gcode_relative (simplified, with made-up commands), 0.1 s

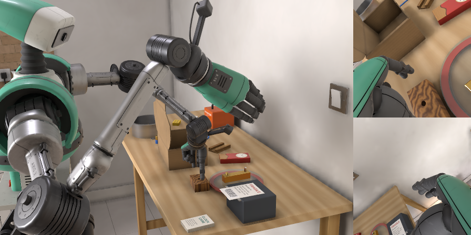R 439 -349 455, 36 82 -45, 77 -53 -35, 96, tips 15 -12 123, 21 106 124, 4 106 125, -13 107 122, -28 104 102. L 497 142 62, 1 0 -100, -8 -100 0, 94, tips 15 8 124, 24 -101 126, 7 -101 126, -10 -40 66, -22 -39 59. Base. Camera 138 -1141 659, 21 93 -29, 97 -23 -4

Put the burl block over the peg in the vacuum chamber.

T2 G91 G1 X0.1 Y1.3 Z-1.2 A0.2 B0.0 C0.2 S94.1
